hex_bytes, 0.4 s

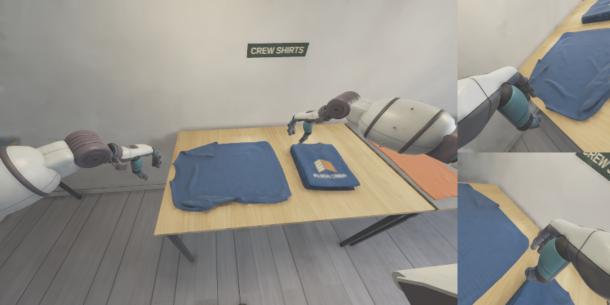R 350 495 617, -1 100 1, -43 -1 90, 50, tips 21 23 153, 30 93 155, 6 93 155. L -339 522 415, 0 100 0, -35 0 -94, 49, tips 22 -23 153, 29 -93 155, 6 -93 154. Base. Head -5 45. Camera 744, 0 71 71, 100 0 0

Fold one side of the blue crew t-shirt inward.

8487AF81380080082B94F80080080080080080080080080087A7F88258287F17E4959800800800800800800800800800800800800800800
